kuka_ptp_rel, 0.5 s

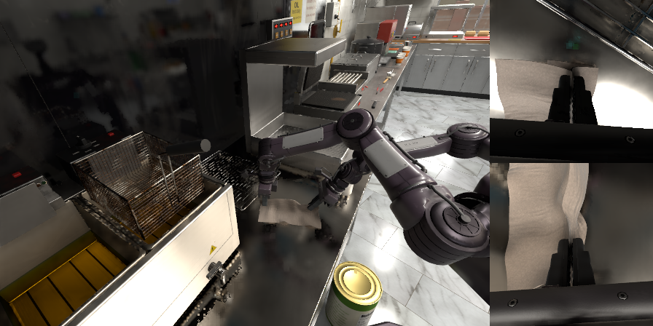R joints 89 -13 -104 67 -42 -1 -76, 486 286 31, 17 55 -82, 93 -37 -5, 3. L joints 109 -1 127 72 55 28 82, 558 459 28, 3 6 -100, 93 -37 0, 3. Torso joints 697. Camera -156 626 720, 83 -11 -55, -18 -98 -7

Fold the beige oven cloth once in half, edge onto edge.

R: PTP_REL {A1 1.69, A2 0.63, A3 1.71, A4 1.09, A5 -1.19, A6 0.64, A7 0.87}
R: GRIP(5.1)
L: PTP_REL {A1 2.37, A2 -0.82, A3 -1.22, A4 0.81, A5 1.29, A6 2.19, A7 0.22}
L: GRIP(0.1)
